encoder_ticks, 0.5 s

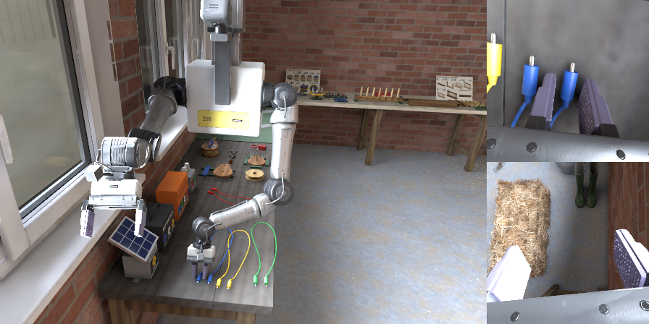R joints 72 -2 -18 44 13 -69 5, 825 -116 491, 70 12 -71, 18 -98 1, 94. L joints 23 5 -66 75 3 -70 64, 432 -32 18, 38 -1 -92, -2 -100 0, 28. Torso joints 521. Base. Camera 1369 198 919, -91 -8 -42, -10 99 3
2862,2021,1848,2552,2199,1259,2103,94,2307,2104,1299,2900,2077,1251,2774,28,521,0,0,2048

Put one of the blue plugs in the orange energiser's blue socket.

2862,2021,1848,2552,2199,1259,2103,94,2306,2102,1298,2893,2072,1259,2777,1,521,0,0,2048
